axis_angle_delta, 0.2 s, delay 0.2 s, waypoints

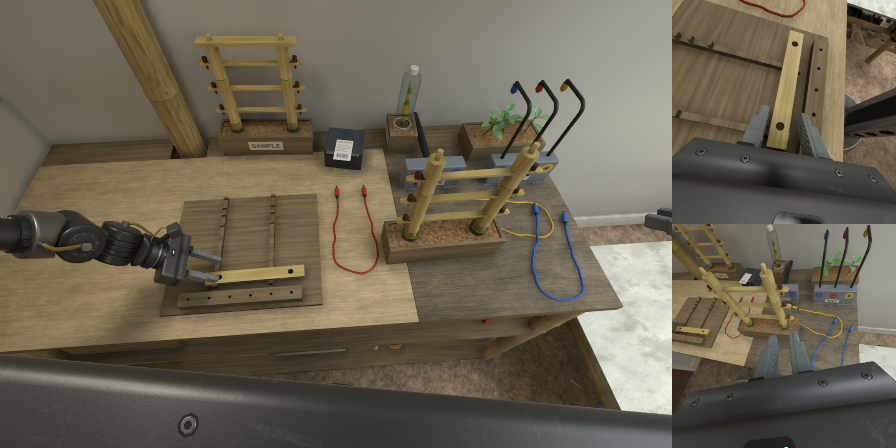R 422 -452 398, 69 38 -62, 48 -88 0, 17. L 427 327 79, 12 -68 -72, -98 -17 0, 41. Base. Head 5 57. Camera 120 5 795, 54 4 -84, 8 -100 0

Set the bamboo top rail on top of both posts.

right position: 0.0 0.1 0.0
left position: 0.4 -2.6 -2.8; rotation: -0.94 -0.21 0.27 0.4
base: 0.0 0.0 0.0
